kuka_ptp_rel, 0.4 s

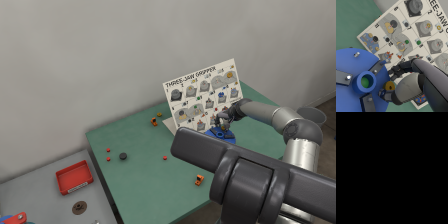R joints 129 35 18 72 -26 -29 -23, 630 -281 960, -1 -1 -100, 96 28 -2, 34, tips 13 19 104, 19 69 106, 5 63 106, -8 34 54. Torso joints 752. Base. Camera -78 108 1721, 75 -16 -64, -25 -97 -5

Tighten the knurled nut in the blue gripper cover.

PTP_REL {A1 -16.04, A2 -2.60, A3 17.16, A4 -24.83, A5 6.32, A6 -27.30, A7 -33.89}
GRIP(28.1)
SET_thumb({thumb_x -1.3, thumb_y -1.6, thumb_z 0.3})
SET_index({index_x -0.2, index_y -2.2, index_z 0.4})
SET_middle({middle_x 0.5, middle_y 1.0, middle_z -0.3})
SET_base({forward -0.1, left 0.1, turn_left 0.03})
